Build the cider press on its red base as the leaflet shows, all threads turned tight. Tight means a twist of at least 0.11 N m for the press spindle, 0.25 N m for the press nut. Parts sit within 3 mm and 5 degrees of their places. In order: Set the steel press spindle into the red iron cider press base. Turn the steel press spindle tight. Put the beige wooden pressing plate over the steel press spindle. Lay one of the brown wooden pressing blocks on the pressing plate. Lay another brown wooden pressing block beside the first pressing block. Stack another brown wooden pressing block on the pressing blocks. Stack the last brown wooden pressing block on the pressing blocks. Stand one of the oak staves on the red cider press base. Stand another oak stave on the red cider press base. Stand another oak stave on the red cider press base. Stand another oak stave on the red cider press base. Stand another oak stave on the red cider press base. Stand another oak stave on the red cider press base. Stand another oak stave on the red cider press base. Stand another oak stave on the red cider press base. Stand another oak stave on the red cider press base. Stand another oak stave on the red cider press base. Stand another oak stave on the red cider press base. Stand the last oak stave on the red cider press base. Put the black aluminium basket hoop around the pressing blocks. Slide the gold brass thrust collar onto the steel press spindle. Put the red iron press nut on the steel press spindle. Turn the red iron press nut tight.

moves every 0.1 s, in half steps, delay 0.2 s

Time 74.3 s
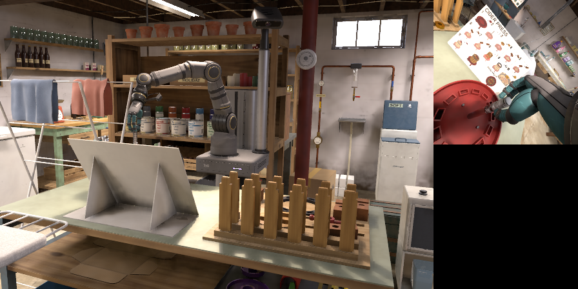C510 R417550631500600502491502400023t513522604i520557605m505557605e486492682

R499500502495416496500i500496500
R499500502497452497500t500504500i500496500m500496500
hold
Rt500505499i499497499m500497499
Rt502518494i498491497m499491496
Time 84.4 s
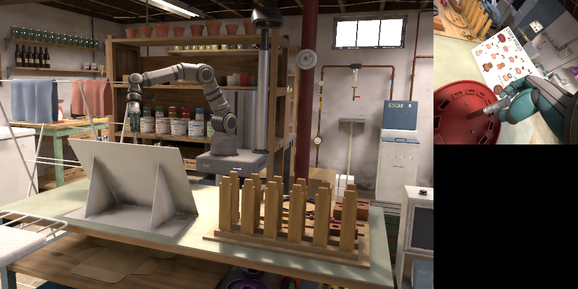C510 R417550631499600501532501405020t513523604i520556605m506556605e480495683

R499500502499468497500t500503500i500496500m500496500
R500500500498514499500t500503500i500497500m500496500
R500500500500566500500t500507498i499496499m500497499
R502500501500608500500t502520492i498490496m499492496
R502498501500636500500t504530485i497485494m499487493
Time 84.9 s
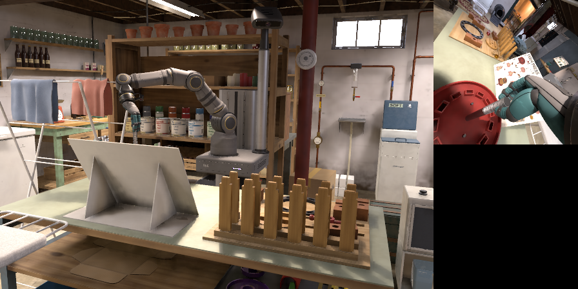C510 R416550631500600500542500409012t513526604i520552605m506551605e475499681

R502498501500648500500t504527487i497487494m499489494
R502498501500646500500t505527487i497486494m499488494
R502498501499642502500t505525488i498486495m499488495
R502498501497634501500t504524489i499487495m500489495
R501498498497626503500t504522491m501490496
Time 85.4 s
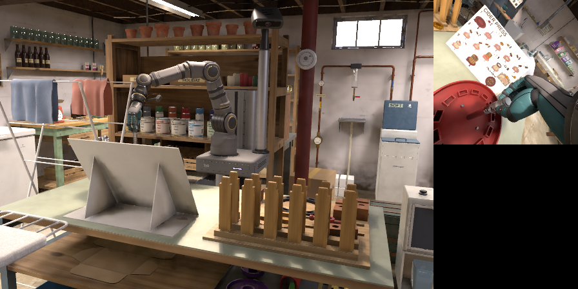C510 R417551631501600502445502417009t512530603i520551605m504551604e494488689

R501498496497622503500t503518493i497488496m501491496
R499498496499624504500t503516494i497490496m500491496
R499498496499630504500t503514495i497491497m500493497
R498498495501640504500t504512496i498491497
R497498497502648505500
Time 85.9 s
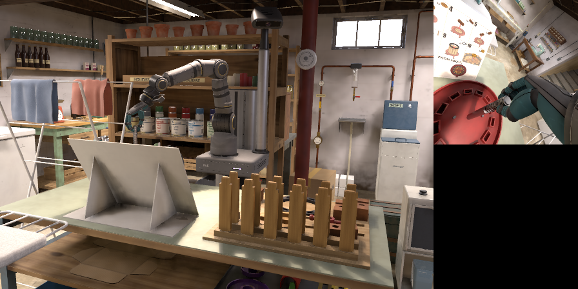C510 R417551631502600499403502476009t512530603i521552605m505551604e501487688

R497498497503654503500
R497498497503656503500
R499498497503656503500m499495498
R499498497504650501500t503511496i498495498m500496498
R499500497502622501500t501504499i499499500m500499500
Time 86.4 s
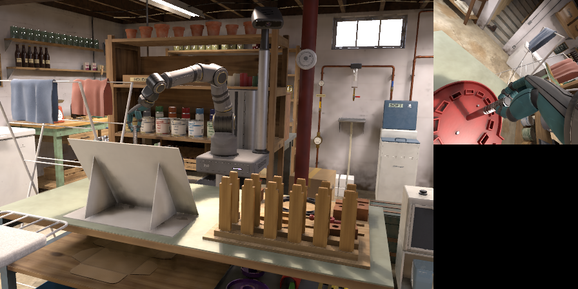C510 R417551631500600499427501569010t512528604i521550605m505550604e497497666

R501500498503584499500t501500500i500501500m501501500
R500500500503538499500t501499500i501501500m500501500
R500500500503496499500t501498500i501502500m500502500
R500498500501444498500t501498500i500503500m500502500
R500498500500400500500t501497500i500503500m500503500
